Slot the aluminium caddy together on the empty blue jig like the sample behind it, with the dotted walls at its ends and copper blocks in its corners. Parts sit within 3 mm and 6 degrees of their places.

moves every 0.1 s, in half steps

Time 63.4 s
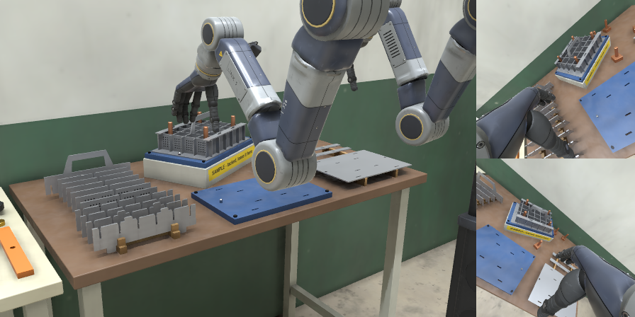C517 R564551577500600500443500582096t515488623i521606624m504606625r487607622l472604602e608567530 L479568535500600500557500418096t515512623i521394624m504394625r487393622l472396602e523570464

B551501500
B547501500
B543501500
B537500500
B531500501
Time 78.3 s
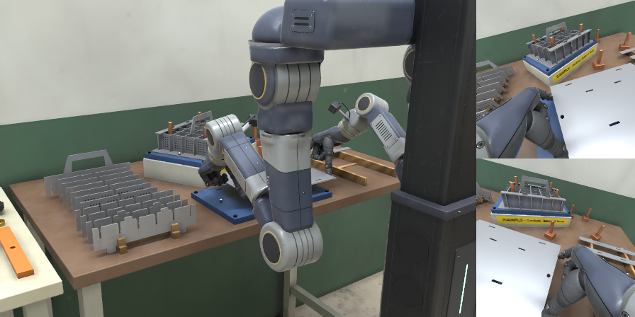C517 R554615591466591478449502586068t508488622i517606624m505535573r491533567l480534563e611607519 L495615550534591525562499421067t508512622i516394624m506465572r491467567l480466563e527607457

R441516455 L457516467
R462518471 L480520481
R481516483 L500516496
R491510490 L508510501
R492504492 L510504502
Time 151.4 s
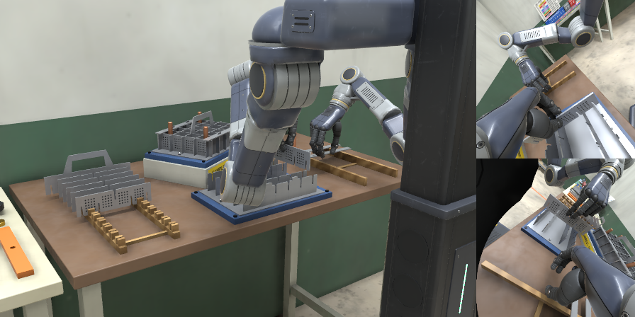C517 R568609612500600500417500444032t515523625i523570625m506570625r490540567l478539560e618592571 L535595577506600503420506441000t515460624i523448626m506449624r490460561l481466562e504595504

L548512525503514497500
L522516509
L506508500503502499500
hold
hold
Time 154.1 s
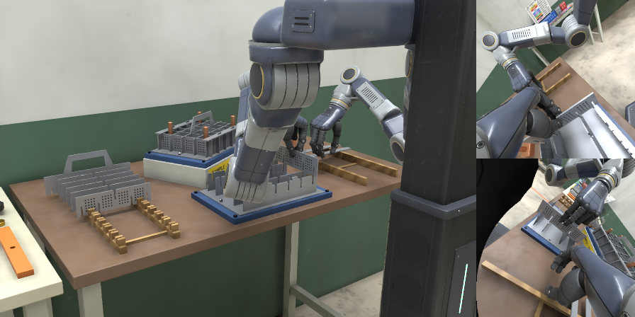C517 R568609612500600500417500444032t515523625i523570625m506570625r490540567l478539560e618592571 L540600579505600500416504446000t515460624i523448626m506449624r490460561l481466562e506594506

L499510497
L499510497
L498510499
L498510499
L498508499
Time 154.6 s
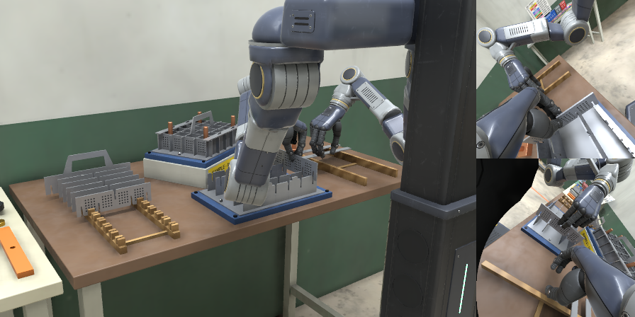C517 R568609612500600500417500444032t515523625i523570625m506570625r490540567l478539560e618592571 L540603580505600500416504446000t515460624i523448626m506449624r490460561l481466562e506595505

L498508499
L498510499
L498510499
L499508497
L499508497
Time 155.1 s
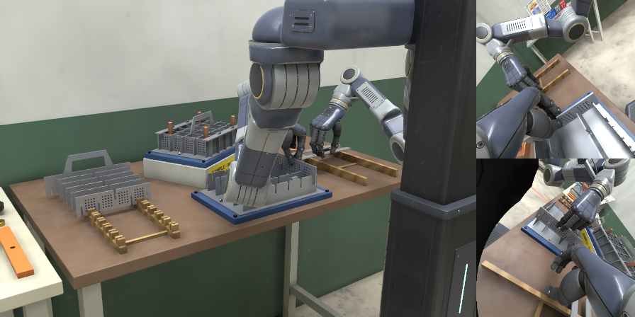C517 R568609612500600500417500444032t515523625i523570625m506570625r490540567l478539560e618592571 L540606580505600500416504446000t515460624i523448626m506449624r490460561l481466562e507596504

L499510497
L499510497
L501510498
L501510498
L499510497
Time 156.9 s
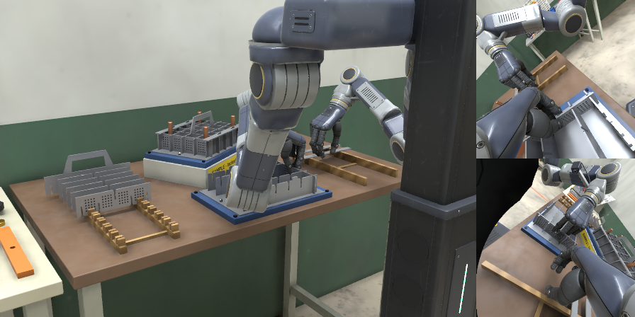C517 R568609612500600500417500444032t515523625i523570625m506570625r490540567l478539560e618592571 L540612580505600500416504446000t515461624i525448626m503449624r490459561l481466562e507597501

Lt500502500i499497500m502497500l501500500
Lt500503500i499496500m501496500
Lt500505500i500492500m500494500r500500501l500499499
Lt500509500i499489500m500491501r500500502l500498500
Lt500506500i500492500m500492501l499497498
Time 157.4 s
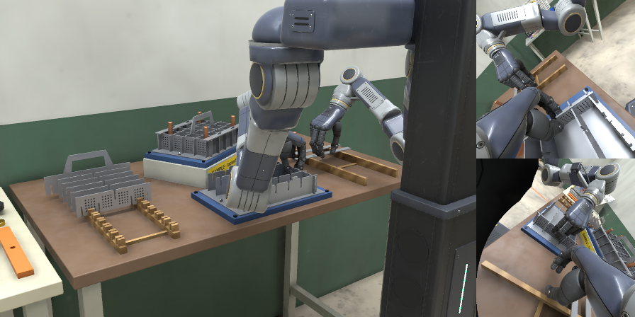C517 R568609612500600500417500444032t515523625i523570625m506570625r490540567l478539560e618592571 L540613580505600500416504446008t515466624i523442626m506443625r490459561l480466562e507598501

Lr500500502l500498499
Lm501498500r500500502l500498500
Lr500500502l500498500
L501496498r500500502
L501488498r500500502
L499476497l500499499
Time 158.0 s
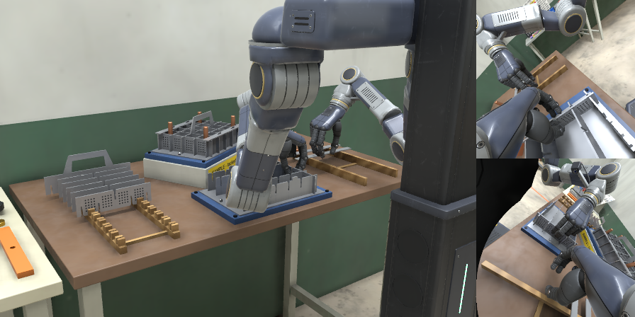C517 R568609612500600500417500444032t515523625i523570625m506570625r490540567l478539560e618592571 L540612580505600500416504446019t515471624i523436626m506436625r490459565l479462561e507597501

L493458495500496500500
L480434490500492500500
L460430481500484500500
L434458470500474500500
L415488464499466502500
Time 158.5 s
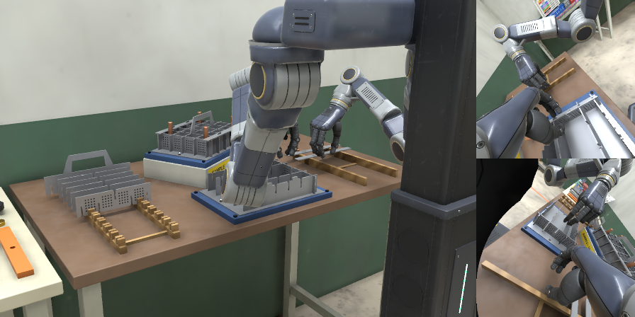C517 R568609612500600500417500444032t515523625i523570625m506570625r490540567l478539560e618592571 L531599577505600501424504436019t515471624i523436626m506436625r490459566l479461560e505596502

L410500462497464501500
L408500461497464501500
L410500462499464502500
L410502462499464502500
L409502464497464501500
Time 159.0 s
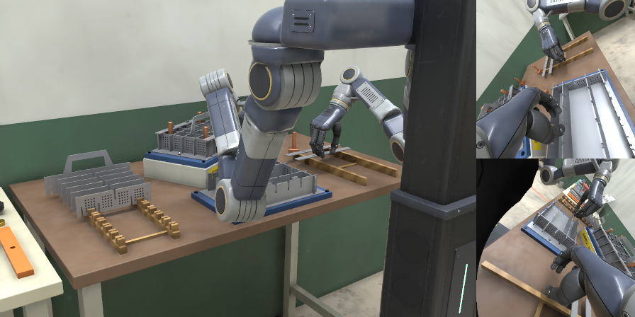C517 R568609612500600500417500444032t515523625i523570625m506570625r490540567l478539560e618592571 L506599567504600501450503413019t515471624i523436626m506436625r490459566l479461560e503601492

L409500464497464501500
L410500462499464502500
L410502462499464502500
L412500463499464502500
L412500463499462502500
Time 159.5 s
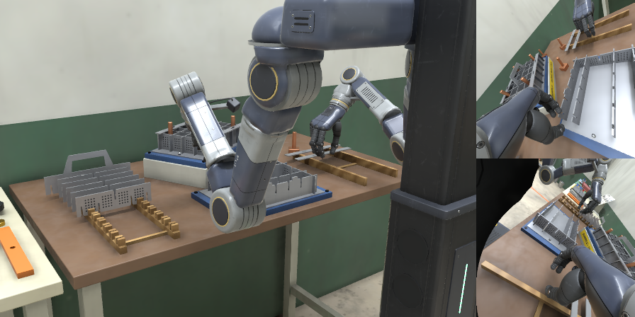C517 R568609612500600500417500444032t515523625i523570625m506570625r490540567l478539560e618592571 L484599558503600501479502402019t515471624i523436626m506436625r490459566l479461560e502602486

L409500464499462502500
L409500464497464501500
L410500462497464501500
L412502463499464502500
L412502463499464502500
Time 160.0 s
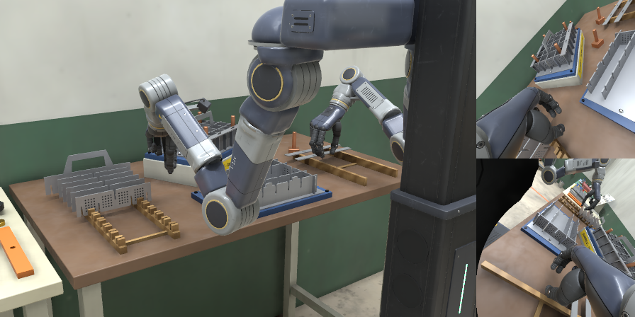C517 R568609612500600500417500444032t515523625i523570625m506570625r490540567l478539560e618592571 L456600548502600501517501402019t515471624i523436626m506436625r490459566l479461560e498601484

L410500462499464502500
L410500462499464502500
L411502465499464502500
L414508466498464504500
L428518470498470504500
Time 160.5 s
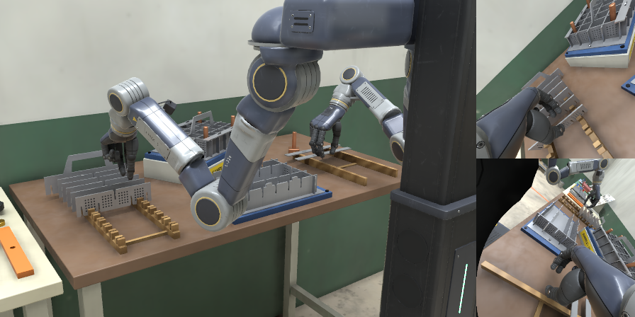C517 R568609612500600500417500444032t515523625i523570625m506570625r490540567l478539560e618592571 L432601538501600500549500413019t515471624i523436626m506436625r490459566l479461560e492599485

L458526480499482502500
L484526491500492500500
L497516497
hold
hold
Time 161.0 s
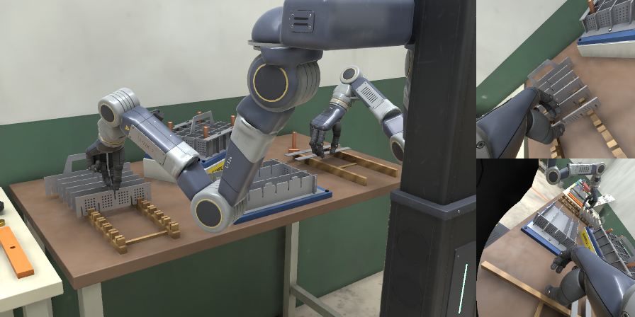C517 R568609612500600500417500444032t515523625i523570625m506570625r490540567l478539560e618592571 L426606536500600500557500418019t515471624i523436626m506436625r490459566l479461560e493599484

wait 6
L503500499
hold
L503498499
hold
hold
L500512500t500497500i500504499m500503500
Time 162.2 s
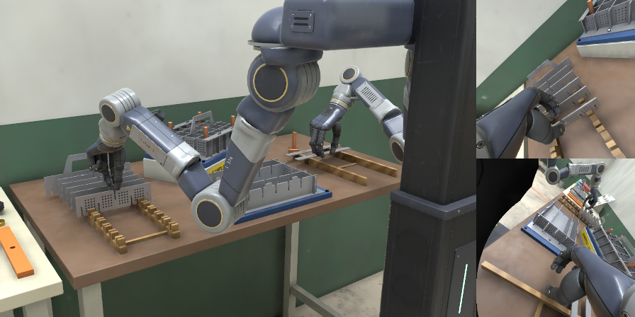C517 R568609612500600500417500444032t515523625i523570625m506570625r490540567l478539560e618592571 L426606536500600500557500418019t515471624i523436626m506436625r490459566l479461560e493600484

L500524500t500495500i500507500m500505500
L501528498t500495500m500505500
L501526498t500495500i500505500m500505500
L501516498t500495500i500507500m500505500
L501504498t500495500i500507500m500505500
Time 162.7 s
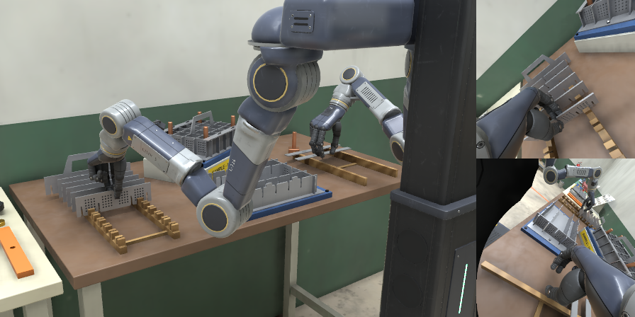C517 R568609612500600500417500444032t515523625i523570625m506570625r490540567l478539560e618592571 L426612536500600500557500418005t515464625i523444626m506443625r490459566l479461560e496601482

Lt500495500m500506500
Lm500505500
L501500498t502485494i498510496m499506496r500500499l500499499
Lt504470485i496517492m498512492r500500497l501500497
Lt506460476i494522489m498517488
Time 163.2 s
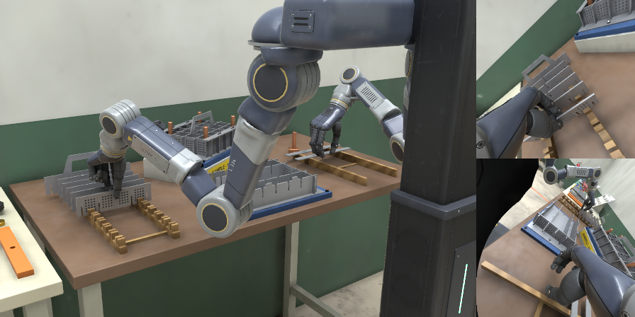C517 R568609612500600500417500444032t515523625i523570625m506570625r490540567l478539560e618592571 L426613536500600500557500418000t515461624i524448626m505448625r490459565l478461559e496601482

Lt506462477r500500497l501499497
Lt506462478i494523489m501517489r500500497l501499497
Lt506463478
Li493523488r500500498l502503502
hold
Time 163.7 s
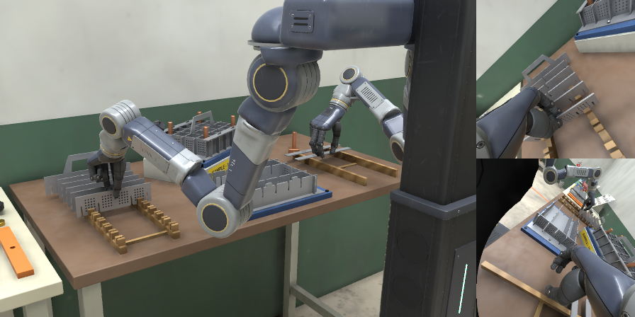C517 R568609612500600500417500444032t515523625i523570625m506570625r490540567l478539560e618592571 L426613536500600500557500418000t515460624i524448626m505448624r490459561l480462556e496601482

hold
Ll502502503
Ll502502504
hold
hold
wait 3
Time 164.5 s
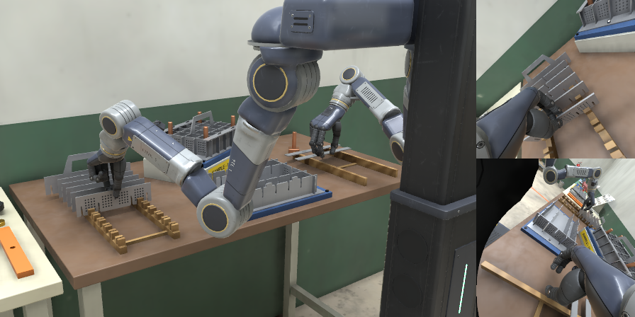C517 R568609612501600500417500444032t515523625i523570625m506570625r490540567l478539560e618592571 L426613536500600500557500418000t515460624i525448626m505448624r490459560l481465561e496601482

L501482498
L503466497499502502500
L517458496499510502500
L530458495500520500500
L540464497500528500500
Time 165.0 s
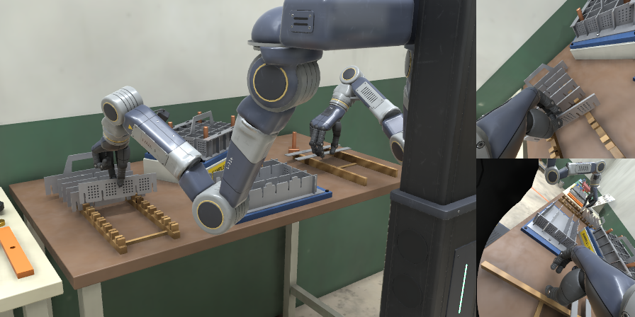C517 R568609612500600500417500444032t515523625i523570625m506570625r490540567l478539560e618592571 L430604536499600500548500412000t515460624i525449626m505448624r490459560l481465561e493600483

L546474498500534500500
L550482499501536498500
L551484498501536498500
L551482498500534500500
L551482498500534500500
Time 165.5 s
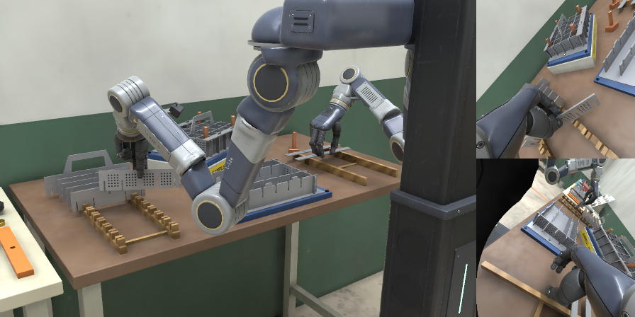C517 R568609612501600500417500444032t515523625i523570625m506570625r490540567l478539560e618592571 L443599536499600500517500402000t515460624i525449626m505448624r490459560l481465561e493600482

L551482498499536497500
L551482498499536497500
L552484500501536498500
L553486503501534498500
L553488507501534498500
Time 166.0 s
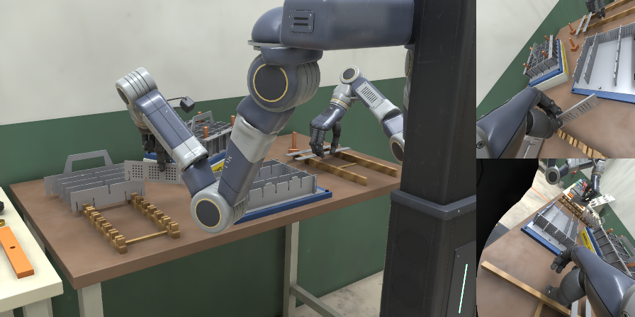C517 R568609612501600500417500444032t515523625i523570625m506570625r490540567l478539560e618592571 L456595536500600500487500401000t515460624i525449626m505448624r490459560l481465561e493600483

L556492511503536499500e492498492
L557494513503536499500e488498482
L557496515502534496500e487498484
L558498518502534496500e490496494
L559500519503534497500e494498500
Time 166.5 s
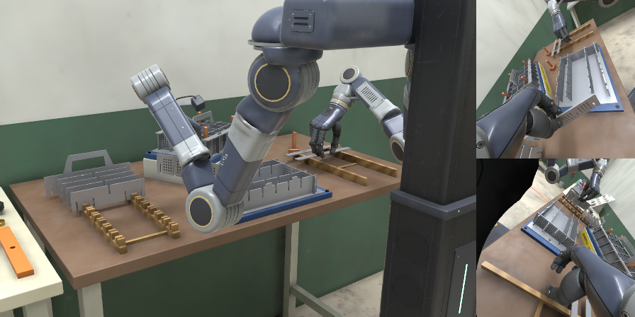C517 R568609612500600500417500444032t515523625i523570625m506570625r490540567l478539560e618592571 L473594541502600501452502412000t515460624i525449626m505448624r490459560l481465561e491599481

L561498521503534497500e496498505
L561498521503536497500e490494504
L559498520503536497500e483490499
L559498520503534497500e477488497
L558500518503532497500e473486497
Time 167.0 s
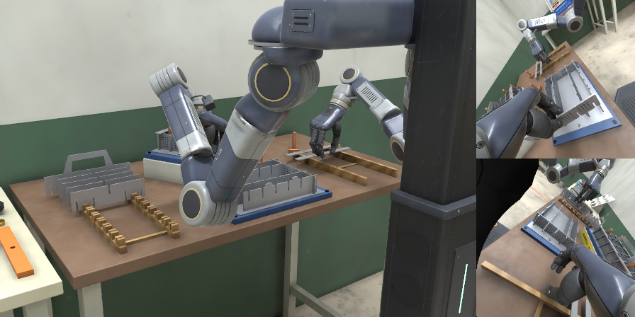C517 R568609612500600500417500444032t515523625i523570625m506570625r490540567l478539560e618592571 L490594547505600503426506433000t515460624i525449626m505448624r490459560l481465561e487597481

L554502516503532497500e472484499
L538512512502522496500e478488495
L521518507501512498500e487494490
L510512502e495498491
hold
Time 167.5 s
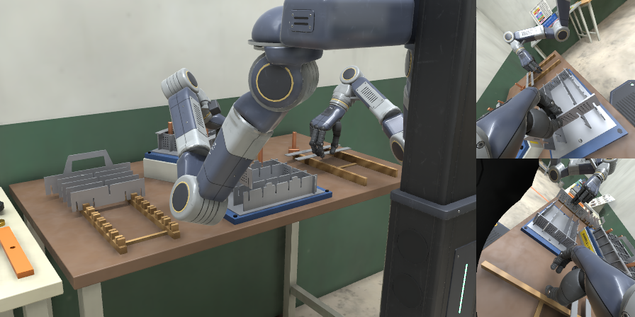C517 R568609612500600500417500444032t515523625i523570625m506570625r490540567l478539560e618592571 L497597550507600503417507444000t515460624i525449626m505448624r490459560l481465561e483595479

L502500496
hold
hold
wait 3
Le491496496
L502500496499498502500
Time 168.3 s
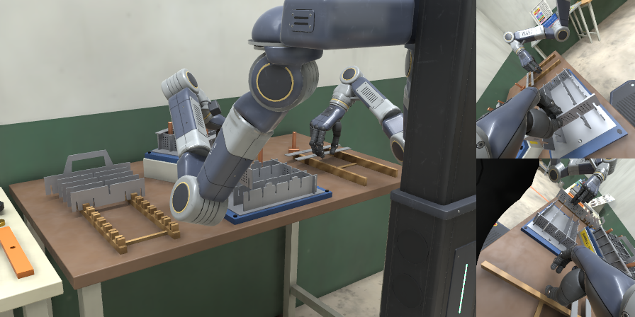C517 R568609612500600500417500444032t515523625i523570625m506570625r490540567l478539560e618592571 L497597550507600503417507444000t515460624i525449626m505448624r490459560l481465561e482595478

L500502496499496502500e490496494
L500502496497496501500e490496492
hold
L501502498
L501506498
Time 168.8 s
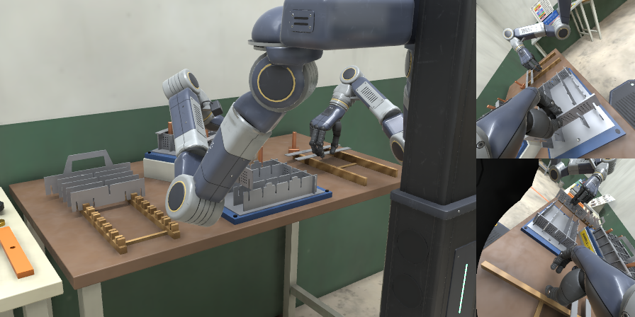C517 R568609612500600500417500444032t515523625i523570625m506570625r490540567l478539560e618592571 L497598550506600502419506442000t515460624i525449626m505448624r490459560l481465561e481594477

L501508498
L501510498
L501510498
L501510498
L500510500
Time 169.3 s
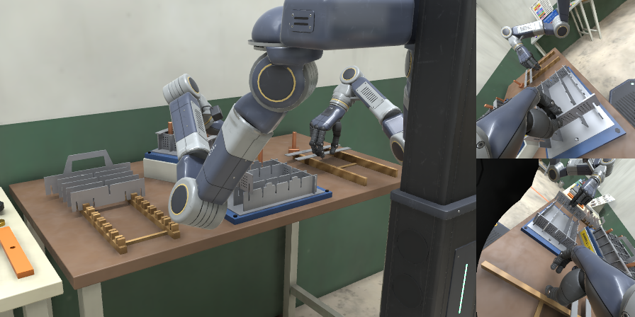C517 R568609612500600500417500444032t515523625i523570625m506570625r490540567l478539560e618592571 L497601550506600502419506442000t515460624i525449626m505448624r490459560l481465561e482596476

L498510499
L498510499
L500510500
L500510500
L500510500
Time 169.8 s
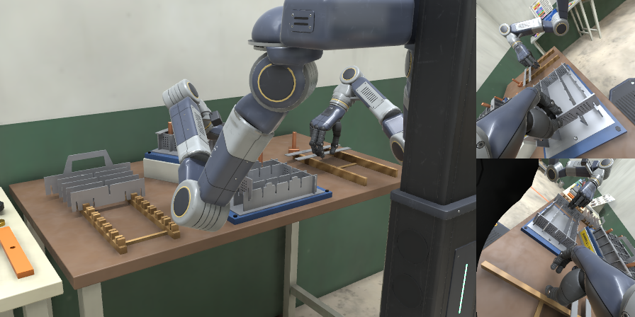C517 R568609612500600500417500444032t515523625i523570625m506570625r490540567l478539560e618592571 L497604550506600502419506442000t515460624i525449626m505448624r490459560l481465561e484596475

L500510500
L501510498
L499508497
L498508499
L498510499
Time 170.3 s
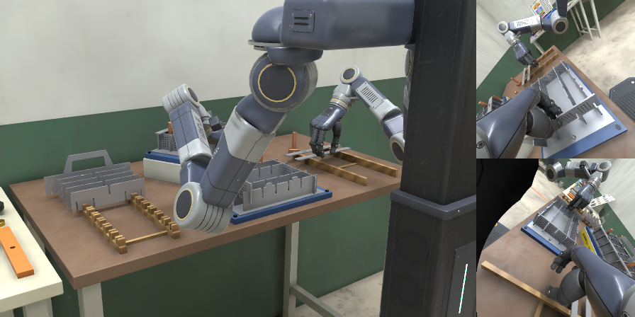C517 R568609612500600500417500444032t515523625i523570625m506570625r490540567l478539560e618592571 L496607550506600502419506442000t515460624i525449626m505448624r490459560l481465561e485597474

L501510498
L501510498
L501510498
L501510498
L501510498
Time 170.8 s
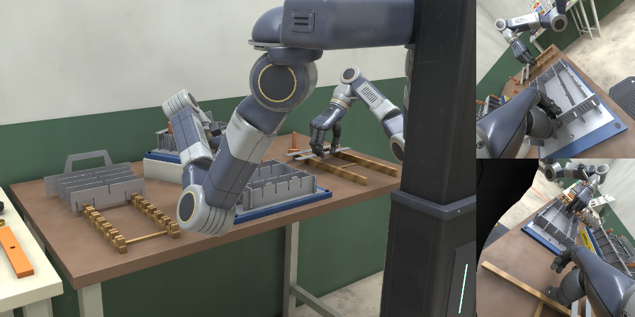C517 R568609612500600500417500444032t515523625i523570625m506570625r490540567l478539560e618592571 L496610551506600502419506442000t515460624i525449626m505448624r490459560l481465561e486598474

L501510498
L501510498
L501506498
L501502498
hold
hold
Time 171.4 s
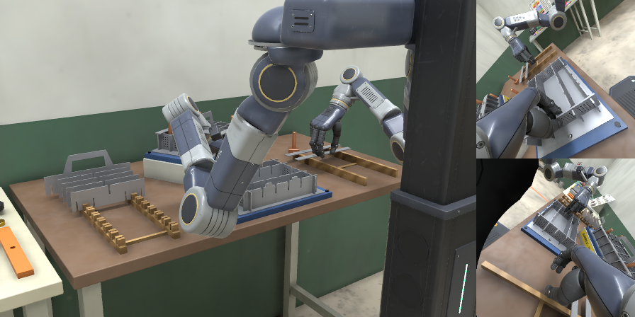C517 R568609612500600500417500444032t515523625i523570625m506570625r490540567l478539560e618592571 L496612551506600502419506442000t515460624i525449626m505448624r490459560l481465561e488599473

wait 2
L501502498t502480491i496512495m500509495l500500501
Lt501500500i500501500m500501500l500499500
Lt500501500i500498500m500499500l501500500
L501498498t500502500i500496500m500497500l501500500
L501484498t500503500i501494501m500496500
L499466497500498500500t500507500i501487500m500492500r500500502l500499500
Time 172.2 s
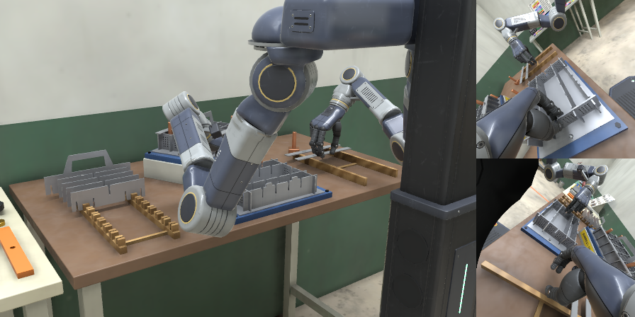C517 R568609612500600500417500444032t515523625i523570625m506570625r490540567l478539560e618592571 L496610551506600502419506442004t515464624i525446627m506444625r490459560l481465561e487599473

L489440495500492500500t500509500i500485499m500492501l499498499
L478426495500486500500t500506500i499489499
L461450494500478500500t500502500i499497499r500500502l500499500
L448482494500470500500m500498500r500500502l500499500
L440498492497464501500r500500502l500499500
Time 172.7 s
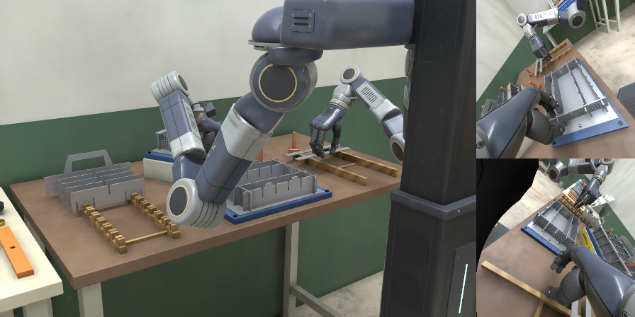C517 R568609612500600500417500444032t515523625i523570625m506570625r490540567l478539560e618592571 L488599550505600503429505429020t515471624i524435626m506437625r490459563l479464561e482595475

L440502492497464501500r500500502e495500481
L440502492499464502500r500500502l500499500
L440500492499464502500l500499500
L440500492499464502500l500499500
L442500493499464502500
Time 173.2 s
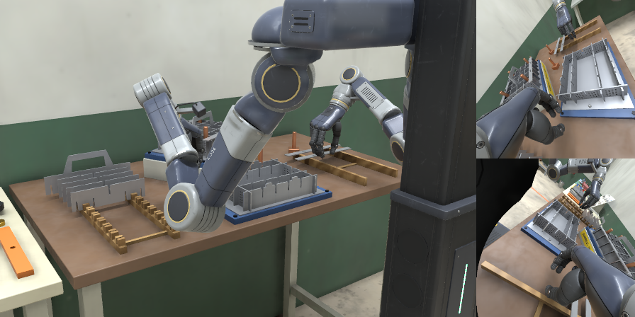C517 R568609612500600500417500444032t515523625i523570625m506570625r490540567l478539560e618592571 L470599548503600502460503408019t515470624i524435626m506436625r490459565l479462560e481596471

L442500493499464502500l500499499
L442500493499466502500
L440500492499466502500
L440500492500464500500
L442502493497464501500
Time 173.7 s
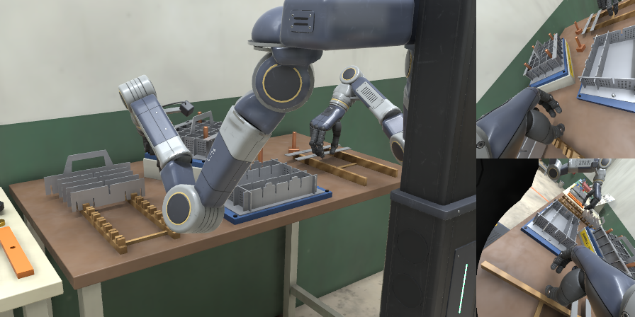C517 R568609612500600500417500444032t515523625i523570625m506570625r490540567l478539560e618592571 L453599547502600502493502400019t515470624i524435626m506436625r490459565l479461559e481595469

L442502493497464501500
L442500493499464502500
L441498495499464502500
L440500494499466502500
L442500493499466502500
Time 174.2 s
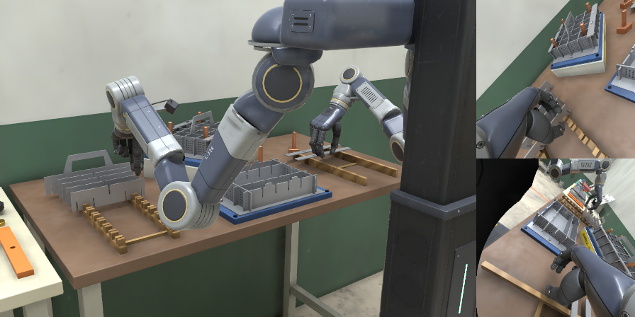C517 R568609612500600500417500444032t515523625i523570625m506570625r490540567l478539560e618592571 L437600545501600501526501404019t515470624i524435626m506436625r490459565l479461559e479594469

L442500493499464502500
L442502493499464502500e485488500
L444508494499466502500
L448514494499468502500
L467524495499478502500
